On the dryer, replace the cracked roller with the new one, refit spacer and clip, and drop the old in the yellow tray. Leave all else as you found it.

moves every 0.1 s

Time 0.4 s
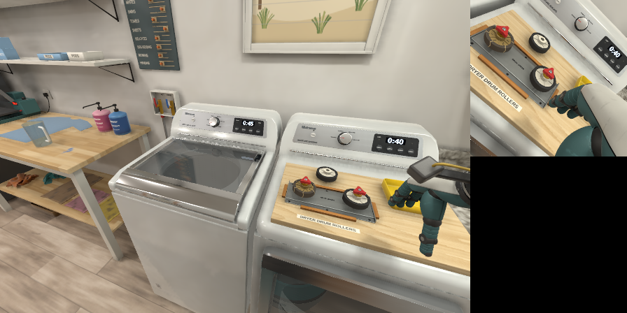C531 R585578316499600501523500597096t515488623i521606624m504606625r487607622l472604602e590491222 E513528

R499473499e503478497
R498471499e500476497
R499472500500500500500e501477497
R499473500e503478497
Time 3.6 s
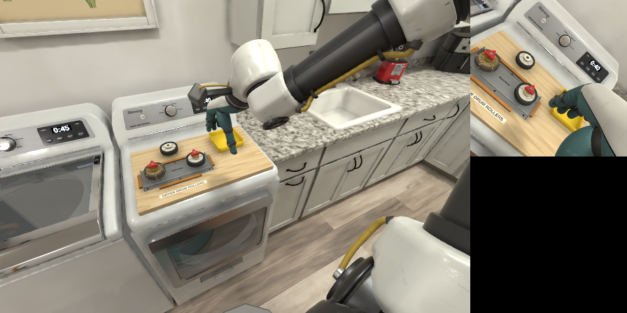C541 R491574355499600502446498584096t515488623i521606624m504606625r487607622l472604602e564486292 E467540

Ri496500500m500456485r500458494l502476507
Ri495500500m502446462r502437467l506446496
Rm502460457r503451448l507440468
Ri498500500m502484470l505463455
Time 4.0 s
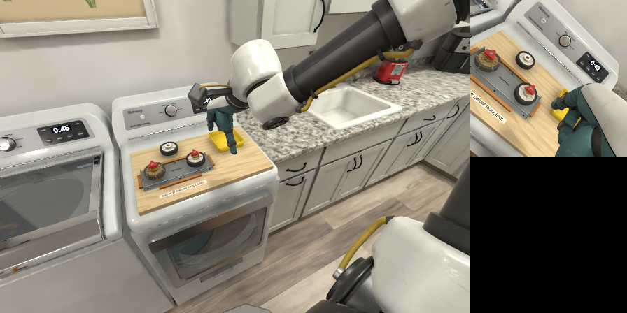C541 R491574355499600502446498584073t515488623i516604624m505547590r489542589l477548596e564486292 E467540

Rl501490466
Rm500499494l500500486
Rm500500496r500500498l500502495
Rr500501496l500501497 B501498505
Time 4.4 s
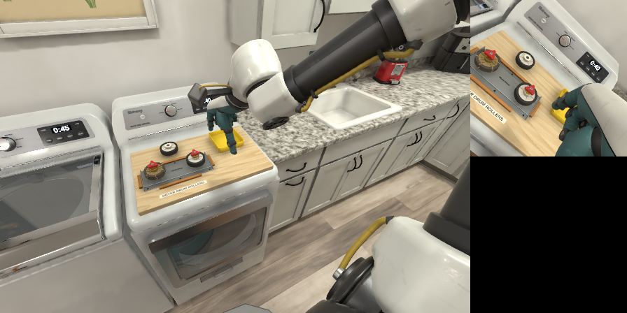C541 R491574355499600502446498584072t515488623i515606624m506543576r490540570l479538562e564486292 E467540

B503492517
Rr500500498 B506484534
Rr500500499 B509477549
B511472560
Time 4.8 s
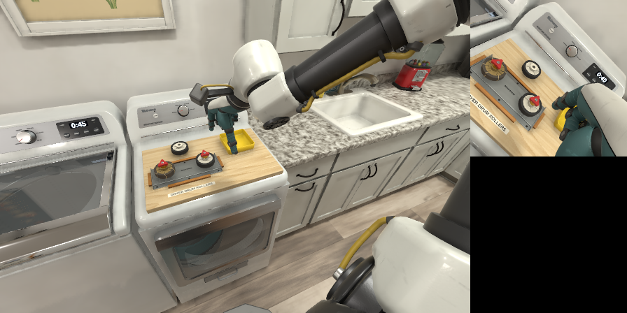C540 R492574355499600502446498584072t515488623i515606624m506544575r490540567l478539560e566487295 E467540

B512469566
B512469567
B512471564
B510475555
